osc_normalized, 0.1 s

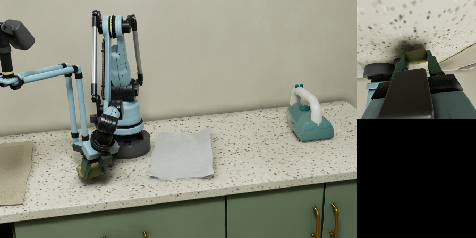R 71 -240 49, -50 17 -85, -35 -94 2, 51. Camera 1200 -1375 844, -54 75 -38, 82 57 -4

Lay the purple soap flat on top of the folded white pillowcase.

[-0.023, -0.100, -0.009, 0.015, 0.051, 0.067, 0.10]
